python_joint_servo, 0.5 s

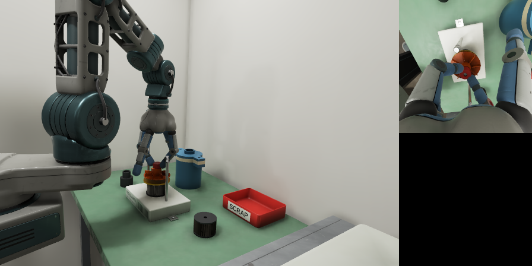R joints 33 -44 -5 136 0 49 82, 448 -37 135, 0 0 -100, 34 -94 0, 19, tips 0 -19 157, 108 0 151, 0 18 157, -108 0 151. Torso joints 580. Base. Camera -60 -621 375, 75 63 -19, 65 -76 5
arm.servo_j([0.568, -0.774, -0.087, 2.369, 0.000, 0.859, 1.434])
arm.gripper.move(0.019)
arm.move_thumb(0.000, -0.019, 0.157)
arm.move_index(0.108, 0.000, 0.151)
arm.move_middle(0.000, 0.018, 0.157)
arm.move_ring(-0.108, 0.000, 0.151)
torso.move(0.580)
base.move(0.000, 0.000, 0.000)

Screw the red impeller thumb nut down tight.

arm.servo_j([0.605, -0.829, -0.072, 2.349, 0.000, 0.864, 1.359])
arm.gripper.move(0.035)
arm.move_thumb(0.000, -0.029, 0.157)
arm.move_index(0.118, 0.000, 0.143)
arm.move_middle(0.000, 0.029, 0.158)
arm.move_ring(-0.118, 0.000, 0.143)
